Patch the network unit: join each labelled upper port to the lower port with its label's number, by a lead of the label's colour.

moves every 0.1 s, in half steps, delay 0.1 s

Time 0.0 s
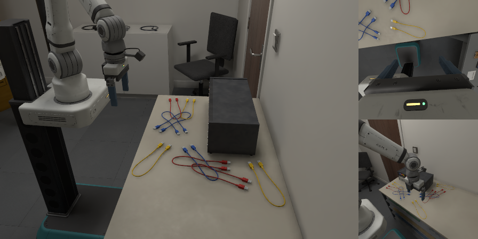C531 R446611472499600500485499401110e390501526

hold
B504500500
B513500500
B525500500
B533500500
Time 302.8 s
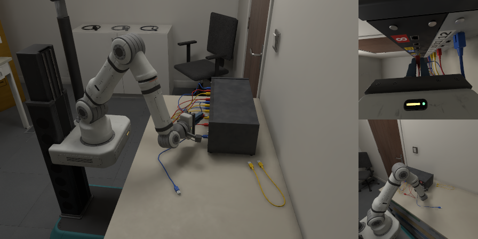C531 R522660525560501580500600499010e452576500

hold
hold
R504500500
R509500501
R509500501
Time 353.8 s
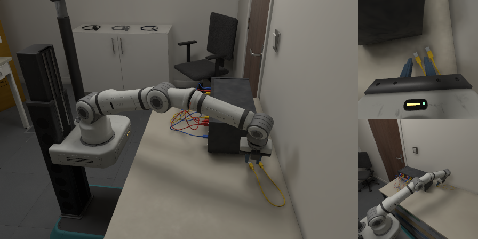C531 R568682468507593536598501480030e482620490

R497526499
R500512500
hold
hold
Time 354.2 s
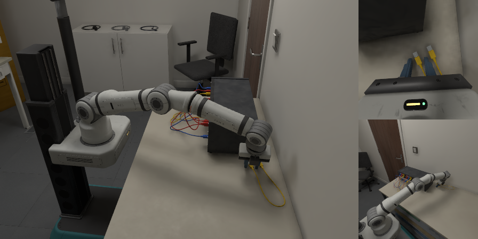C531 R567688467507593536598500481031e482621490

R500502500500500500469
hold
hold
hold
hold
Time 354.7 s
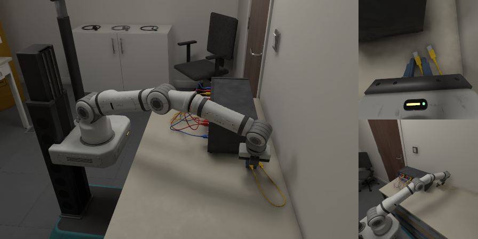C531 R567688467507593536598500481014e482621490

hold
hold
hold
R490482502498504501500
R476464506496512502500
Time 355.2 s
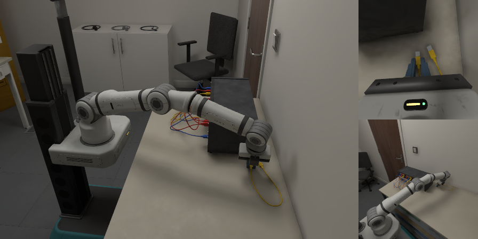C531 R567687467507593536598501481012e482621490

R452460509492522501500
R432476514488528503500
R416488516487534505500
R396498522486542508500
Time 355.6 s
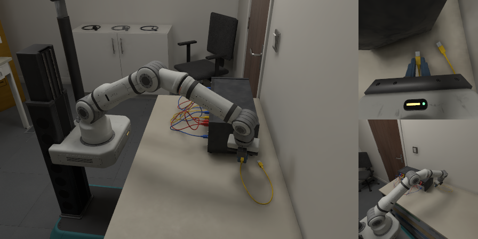C531 R556681470511595528593500464012e473600495

R378504525487548510500
R370504531487550510500
R371506533489550511500
R372506537491550510500
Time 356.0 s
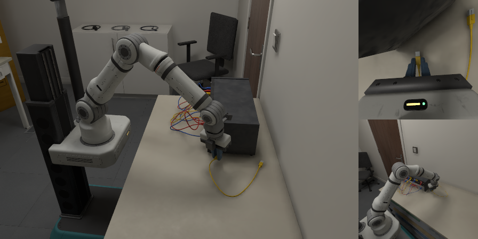C531 R531681475514598514575499434012e456577504

R376502541494548511500
R378494550496548510500
R383488558499546507500
R393480569500546504500
